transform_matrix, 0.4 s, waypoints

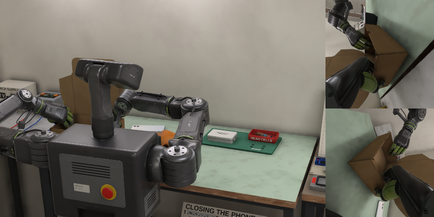R 519 220 859, 55 1 -84, -2 100 0, 5, tips 15 35 124, 21 55 125, 4 55 125, -12 55 122, -28 52 109. L 515 445 860, 70 2 -72, -2 100 0, 5, tips 15 -34 124, 21 -54 126, 3 -55 125, -12 -54 122, -28 -50 109. Base. Camera -1187 -653 1607, 88 34 -33, 35 -94 -3
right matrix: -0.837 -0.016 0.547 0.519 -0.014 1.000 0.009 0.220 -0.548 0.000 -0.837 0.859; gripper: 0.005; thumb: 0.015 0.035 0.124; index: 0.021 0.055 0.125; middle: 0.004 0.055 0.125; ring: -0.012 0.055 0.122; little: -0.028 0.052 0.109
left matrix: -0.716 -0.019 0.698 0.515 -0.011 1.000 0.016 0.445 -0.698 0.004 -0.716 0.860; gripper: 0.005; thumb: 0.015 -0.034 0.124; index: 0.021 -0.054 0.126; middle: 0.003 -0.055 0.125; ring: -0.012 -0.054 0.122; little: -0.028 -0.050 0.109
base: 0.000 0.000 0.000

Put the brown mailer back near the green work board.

right matrix: -0.837 -0.011 0.547 0.521 -0.008 1.000 0.007 0.218 -0.547 0.001 -0.837 0.866; gripper: 0.000; thumb: 0.016 0.048 0.119; index: 0.021 0.047 0.122; middle: 0.004 0.051 0.123; ring: -0.012 0.053 0.121; little: -0.028 0.051 0.109
left matrix: -0.715 -0.024 0.698 0.515 -0.015 1.000 0.019 0.447 -0.699 0.003 -0.716 0.867; gripper: 0.000; thumb: 0.016 -0.047 0.120; index: 0.020 -0.044 0.123; middle: 0.004 -0.051 0.123; ring: -0.012 -0.050 0.120
